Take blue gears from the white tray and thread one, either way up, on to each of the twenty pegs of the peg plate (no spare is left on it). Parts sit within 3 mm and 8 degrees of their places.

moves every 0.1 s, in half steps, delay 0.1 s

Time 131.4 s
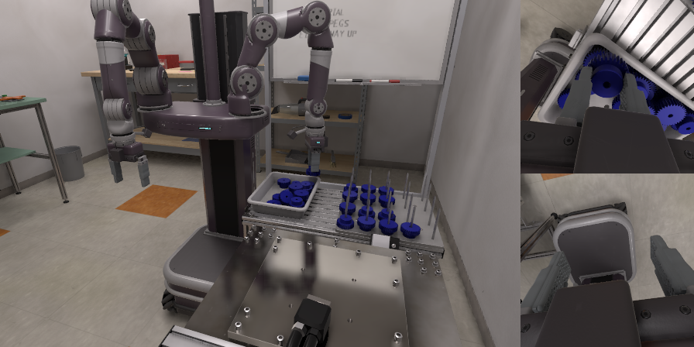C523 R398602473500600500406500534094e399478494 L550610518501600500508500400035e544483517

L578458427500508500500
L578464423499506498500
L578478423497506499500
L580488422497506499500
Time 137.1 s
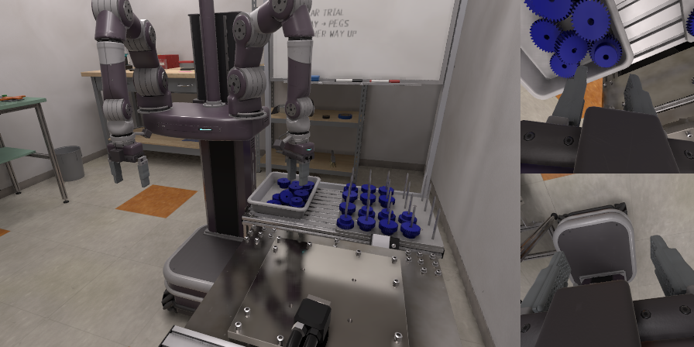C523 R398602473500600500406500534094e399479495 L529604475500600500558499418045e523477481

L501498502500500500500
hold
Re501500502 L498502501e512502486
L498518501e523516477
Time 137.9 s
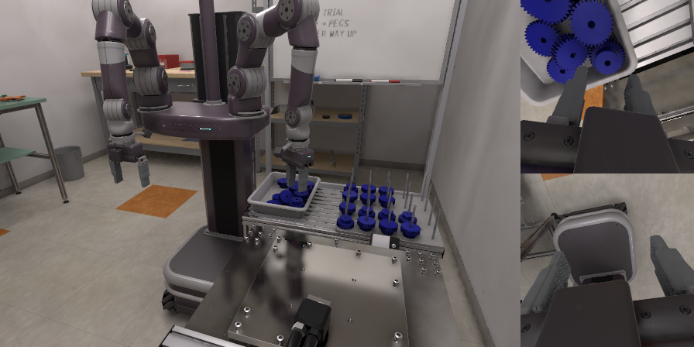C523 R398602473500600500406500534094e399479495 L529611475500600500558500418045e528484476

L499536503
L499530503
L499526503
L499514503
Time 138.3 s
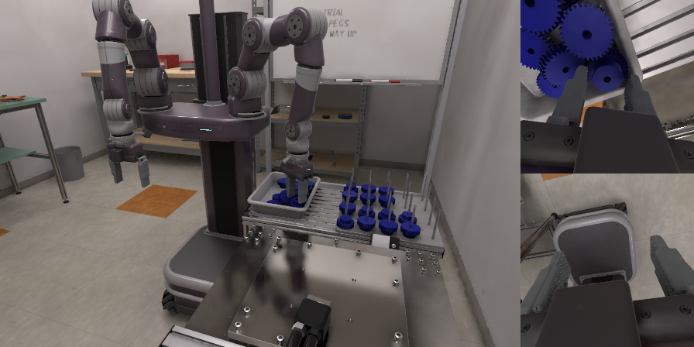C523 R398602473500600500406500534094e399479495 L529620475500600500558500418045e532493472

L498504501
L498498501
L498498501500500500480
hold
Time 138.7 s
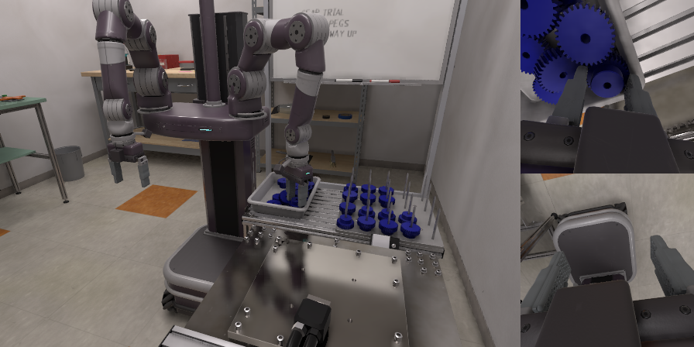C523 R398602473500600500406500534094e399479495 L529622475500600500558500418045e533495471

L501498502
hold
hold
hold
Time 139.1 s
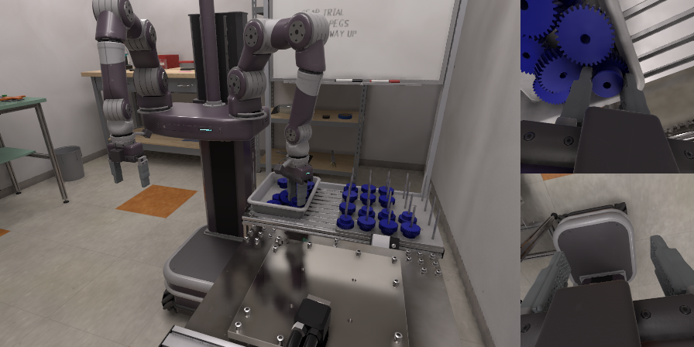C523 R398602473500600500406500534094e399479495 L529622475500600500558500418035e533495471

L498474501
L503448501
L519428503500502500500
L539422505500506500500
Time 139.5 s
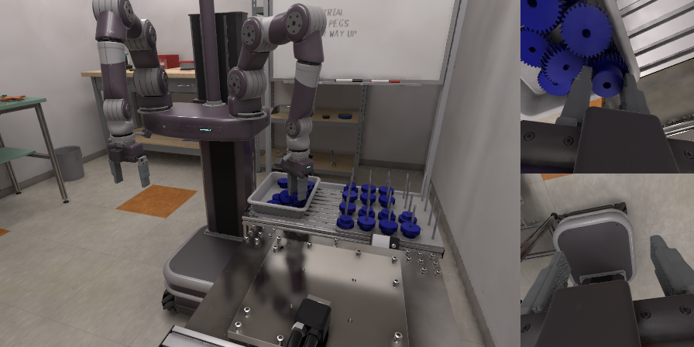C523 R398602473500600500406500534094e399479495 L530616475500600500558500418035e531490473

Re501500502 L570436505500508500500e513442546
L596454505502510499500
L607464506503512501500
L612466508500512500500
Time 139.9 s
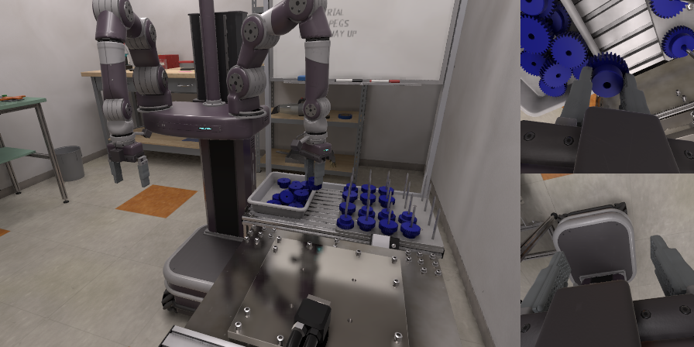C523 R398602473500600500406500534094e399479496 L545604476500600500552500415035e533478482

L612476508499512498500
L612488508501512497500
L614496507501512497500
L614498507499512498500
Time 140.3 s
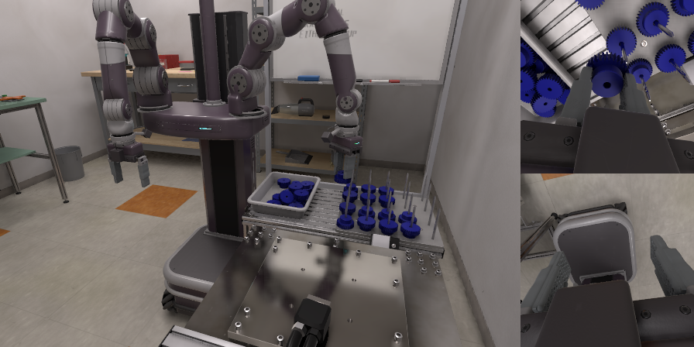C523 R398602473500600500406500534094e399479496 L569600477500600500545500411035e541479489

L614498507499512498500
L614496507501514497500
L614498507501514497500
L614498507499512498500
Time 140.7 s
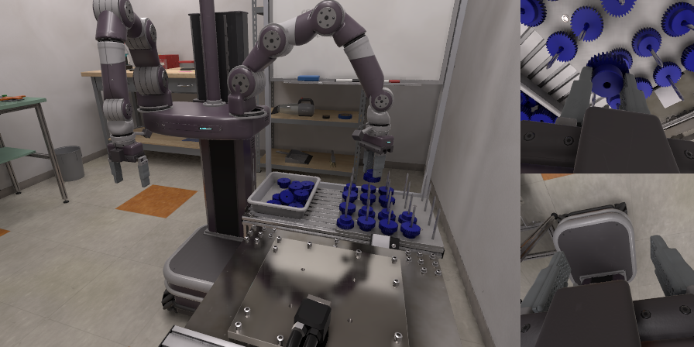C523 R398602473500600500406500534094e399479496 L592600478499600500536500407035e551486492

L614498507499512498500
L608498508501512497500
L587500506501510497500
L565500505499506498500
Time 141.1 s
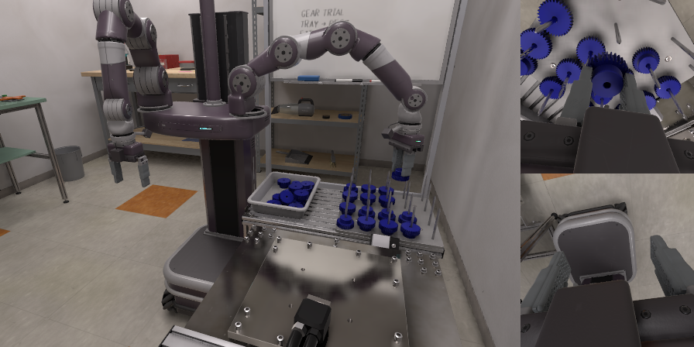C523 R398602473500600500406500534094e399479496 L615600479499600500529500404035e560499494

L536498502499504498500
hold
hold
L498498501
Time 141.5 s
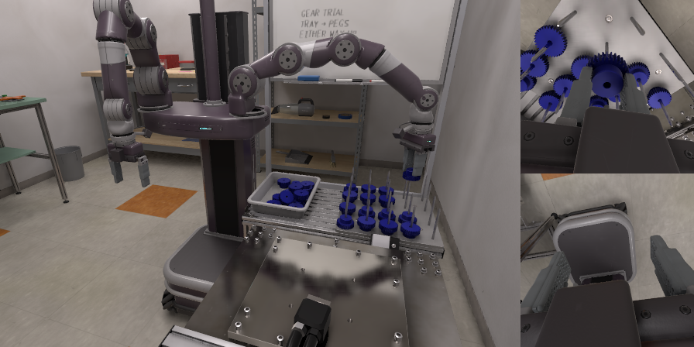C523 R398602473500600500406500534094e399479496 L621601480500600499526500404035e564507495

L498500501
L496510502
L494520501
L496524500
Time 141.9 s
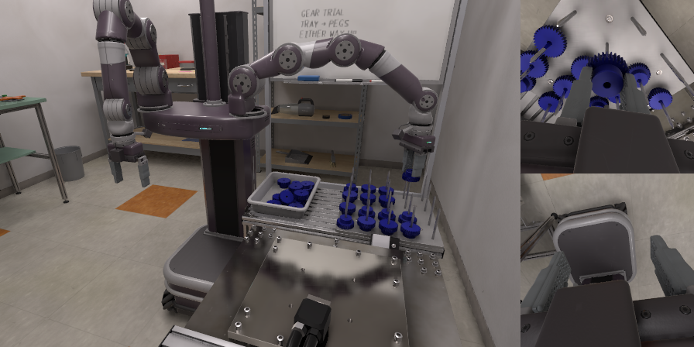C523 R398602473500600500406500534094e399479496 L621602480500600500526500404035e564507495

L497528499499500498500
L498542501
L499560503
L501576502
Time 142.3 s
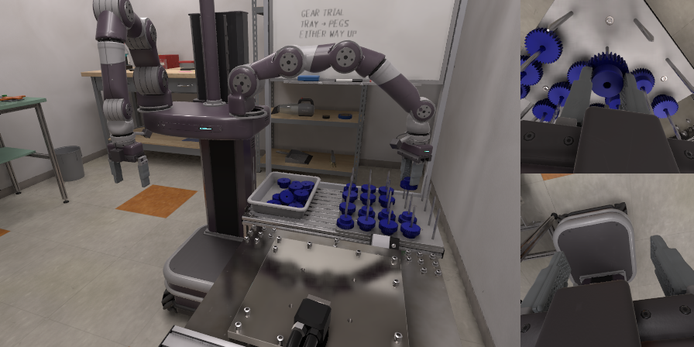C523 R398602473500600500406500534094e399479496 L621610480500600499526499404035e565512494

L498586501
L498574501
L500550500499500498510
L500522500499500498508
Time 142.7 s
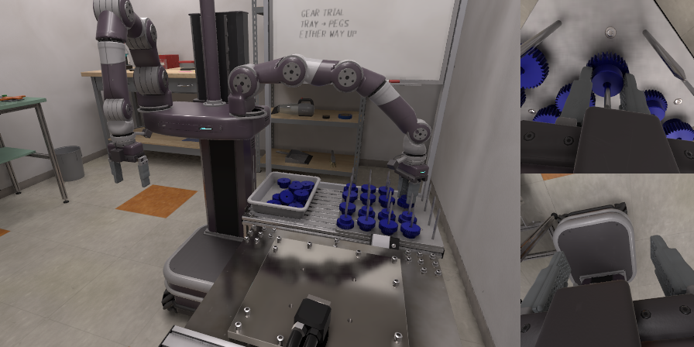C523 R398602473500600500406500534094e399479496 L621626480500600499526499404035e567525494

L498506501
hold
hold
hold
L498474501
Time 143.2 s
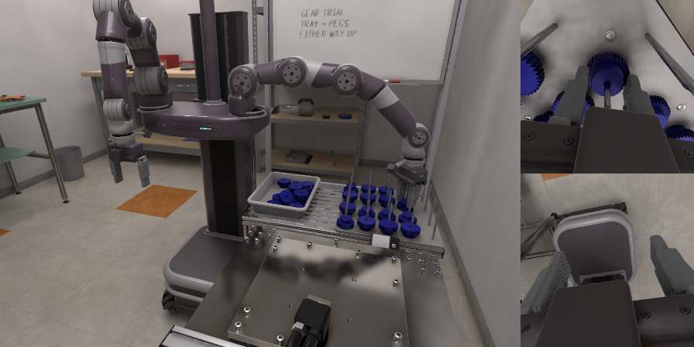C523 R398602473500600500406500534094e399479496 L621628480500600499526499404043e567528494

L498446501
L496418502
L490406502
L473412503501508502500
